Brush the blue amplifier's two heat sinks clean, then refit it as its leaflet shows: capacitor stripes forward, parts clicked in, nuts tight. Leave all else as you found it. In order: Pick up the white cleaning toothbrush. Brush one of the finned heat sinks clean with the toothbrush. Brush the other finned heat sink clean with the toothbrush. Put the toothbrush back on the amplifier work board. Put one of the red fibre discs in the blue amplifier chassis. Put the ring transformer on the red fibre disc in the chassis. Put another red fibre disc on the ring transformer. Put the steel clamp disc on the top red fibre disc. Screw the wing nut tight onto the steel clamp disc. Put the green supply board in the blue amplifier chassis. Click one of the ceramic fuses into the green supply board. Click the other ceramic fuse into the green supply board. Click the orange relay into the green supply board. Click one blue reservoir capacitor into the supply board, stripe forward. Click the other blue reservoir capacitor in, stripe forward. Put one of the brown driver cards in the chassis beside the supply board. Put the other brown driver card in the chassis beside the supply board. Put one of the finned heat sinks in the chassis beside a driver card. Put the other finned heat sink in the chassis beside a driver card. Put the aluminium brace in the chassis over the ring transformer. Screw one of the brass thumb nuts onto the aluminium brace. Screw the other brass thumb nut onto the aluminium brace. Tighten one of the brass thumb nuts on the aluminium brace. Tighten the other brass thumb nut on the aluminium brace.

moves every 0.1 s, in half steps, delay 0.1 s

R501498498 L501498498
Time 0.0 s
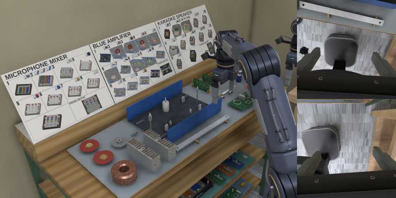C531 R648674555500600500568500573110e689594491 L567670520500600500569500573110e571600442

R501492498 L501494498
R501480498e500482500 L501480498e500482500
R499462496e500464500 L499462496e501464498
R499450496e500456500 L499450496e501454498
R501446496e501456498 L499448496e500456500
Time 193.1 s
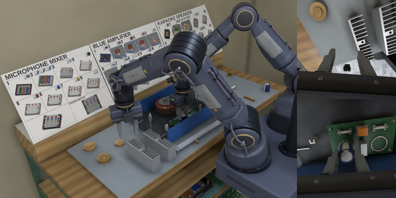C531 R528709544500600500577500564031e586597540 L473686486500600500596500528046e523587440

R503512500
R503514500
R503518500
R503520500
R503520500
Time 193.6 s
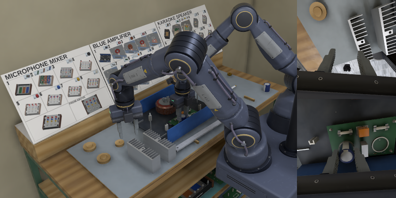C531 R528710544499600500577500564031e585598540 L474686486500600500596500528046e522587440

hold
hold
R503510500
R503502500501500499511
R503500500
R503500500500500500500
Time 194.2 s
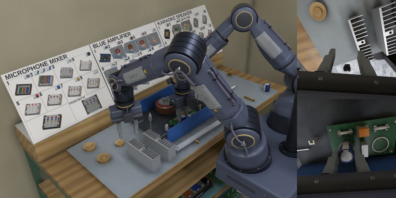C531 R528710544500600500577500564031e585598540 L473686486500600500596500528046e522588440

hold
hold
hold
R503484500
R504468501
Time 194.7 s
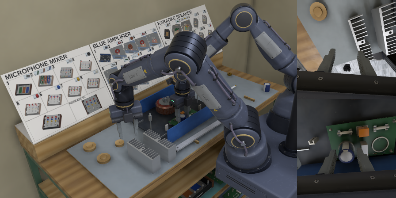C531 R528710544500600500577500564042e585598540 L473686486500600500596500528046e523587440

R513460506500496500500
R528462514500488500504
R554470533500478500500
R580478548500470500500
R599486560500466500500
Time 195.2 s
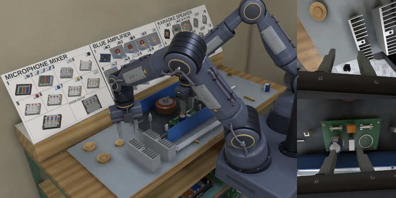C531 R534702547500600500571500570042e593592542 L473686486500600500596500528046e523587440

R608488565500464500500
R614490568500464500500
R614494568500466500500
R614496568501466499500
R611496568501466499500
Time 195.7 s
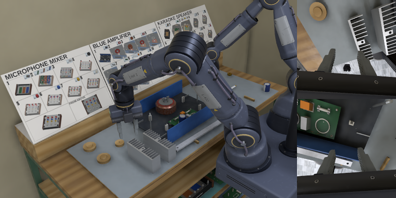C531 R564699567499600500543500590046e616584554 L473686486500600500596500528046e523587440

R612496569501466499500
R612498567500468500500
R615500569499466499500
R611500568501466499500
R611500568501466499500
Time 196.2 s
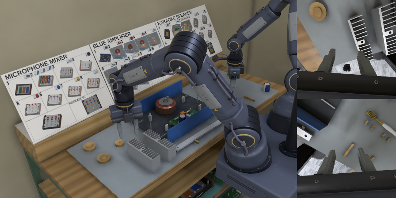C531 R591699583499600500516501599046e638582559 L474686486500600500596500528046e523587440

R614502568501466499500
R614504568500466500500
R612504569500464500500
R610506567501464499500
R608508565501464499500
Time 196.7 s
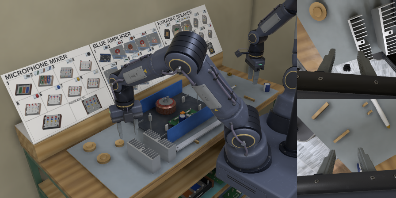C531 R620700602499600500485500599046e652583559 L474686486500600500596500528046e523587440

R598512559501464499500
R585514552501466499500
R560516535500476500500
R535514518500486500500
R515508508
